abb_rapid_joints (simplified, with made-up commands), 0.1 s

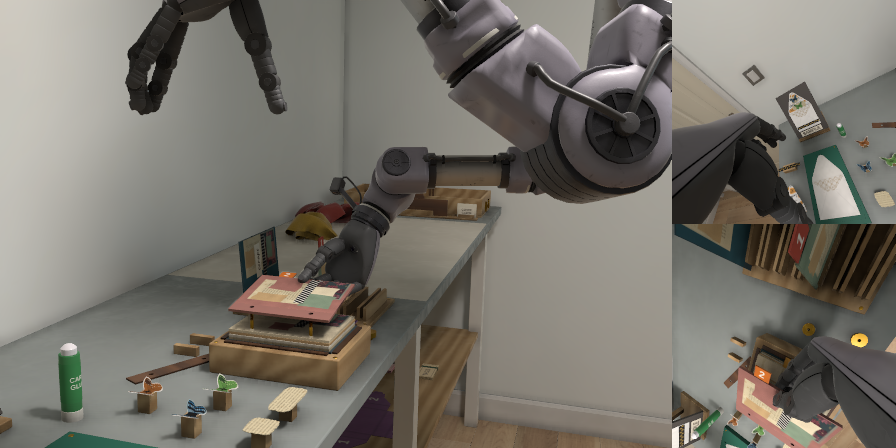R joints -7 9 96 39 -57 112, 475 -218 111, 61 77 -20, 6 -29 -95, 0, tips 15 40 124, 21 53 125, 5 52 125, -11 50 121, -28 48 109. L joints 26 16 116 -164 104 -173, 527 210 393, 0 -1 -100, -100 0 0, 96, tips 15 12 123, 26 -105 124, 5 -106 125, -16 -106 122, -40 -102 103. Torso joints 714. Base. Camera 387 899 407, 4 -98 -18, -100 -4 1
T_ROB_R: MoveAbsJ [-6.7,8.6,95.6,39.3,-57.2,112.1], v10, fine, tool0;
T_ROB_R: g_MoveTo 0.0;
T_ROB_R: Set_thumb [15.3,40.1,123.8];
T_ROB_R: Set_index [21.0,53.5,125.5];
T_ROB_R: Set_middle [5.0,51.7,125.3];
T_ROB_R: Set_ring [-11.0,49.5,120.9];
T_ROB_R: Set_little [-28.2,47.8,108.9];
T_ROB_L: MoveAbsJ [26.0,15.8,116.0,-163.9,104.0,-172.5], v10, fine, tool0;
T_ROB_L: g_MoveTo 96.0;
T_ROB_L: Set_thumb [15.0,12.0,123.1];
T_ROB_L: Set_index [25.9,-105.4,124.4];
T_ROB_L: Set_middle [5.0,-106.2,125.3];
T_ROB_L: Set_ring [-16.1,-106.4,121.7];
T_ROB_L: Set_little [-39.7,-102.0,103.2];
Set_torso [713.6];
Set_base [0.0,0.0,0.0];

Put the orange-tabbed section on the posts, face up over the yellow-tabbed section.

T_ROB_R: MoveAbsJ [-6.2,8.0,94.4,38.4,-57.0,111.7], v50, fine, tool0;
T_ROB_R: Set_thumb [21.0,77.0,102.2];
T_ROB_R: Set_index [18.9,32.3,115.1];
T_ROB_R: Set_middle [5.0,41.7,120.2];
T_ROB_R: Set_ring [-11.0,44.6,118.4];
T_ROB_R: Set_little [-28.4,47.4,108.8];
Set_base [0.1,-0.1,0.0];
